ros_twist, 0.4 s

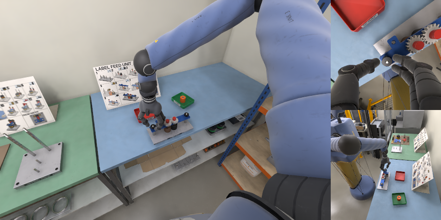R 601 -108 108, -1 0 -100, -51 -86 0, 32, tips 0 -27 176, 15 27 178, -15 27 178. Base. Camera 135 -31 674, 68 -23 -70, -32 -95 0

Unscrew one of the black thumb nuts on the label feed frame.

twist: {linear: {x: 0.003, y: -0.003, z: -0.001}, angular: {x: -0.02, y: 0.00, z: -1.79}}
gripper: {position: 0.034}
thumb: {thumb_x: 0.000, thumb_y: 0.000, thumb_z: 0.000}
index: {index_x: 0.000, index_y: 0.000, index_z: 0.000}
middle: {middle_x: 0.000, middle_y: 0.000, middle_z: 0.000}
cmd_vel: {linear: {x: 0.000, y: 0.000}, angular: {z: 0.000}}
